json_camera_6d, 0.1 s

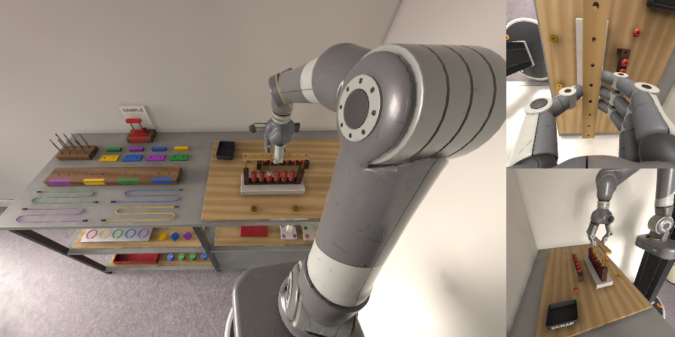R 88 -53 763, 0 61 79, -2 -79 61, 24, tips 0 -24 175, 30 23 178, 0 23 177, -30 23 177. Base. Camera 774, 0 -65 -76
{"arm": {"position": [0.088, -0.053, 0.763], "rotation": [-1.000, 0.010, -0.012, -0.015, -0.794, 0.607], "gripper": 0.024, "thumb": [0.000, -0.024, 0.175], "index": [0.030, 0.023, 0.178], "middle": [0.000, 0.023, 0.177], "ring": [-0.030, 0.023, 0.177]}, "base": [0.000, 0.000, 0.000]}

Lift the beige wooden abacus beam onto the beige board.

{"arm": {"position": [0.089, -0.012, 0.757], "rotation": [-1.000, 0.010, -0.011, -0.015, -0.793, 0.610], "gripper": 0.009, "thumb": [0.000, 0.001, 0.164], "index": [0.030, 0.009, 0.173], "middle": [0.000, 0.009, 0.173], "ring": [-0.030, 0.010, 0.173]}, "base": [0.000, 0.000, 0.000]}
